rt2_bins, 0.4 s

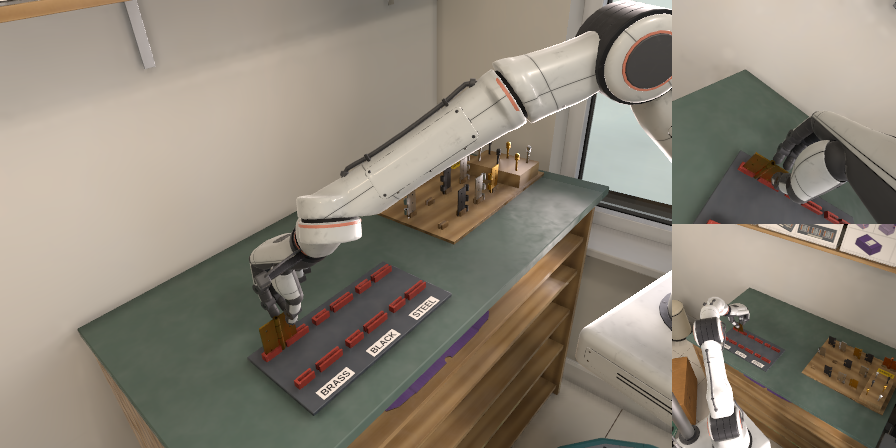R 511 569 91, 7 0 -100, 98 18 7, 13, tips 21 49 177, 34 83 178, 9 84 178, -14 59 82, -31 60 74. Base. Camera -154 782 671, 76 -39 -51, -51 -85 -11

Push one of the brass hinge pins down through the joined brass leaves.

0 133 101 144 128 128 128 212 128 128 128 128 128 128 128 128 128 128 128 131 128 127 132 128 128 128
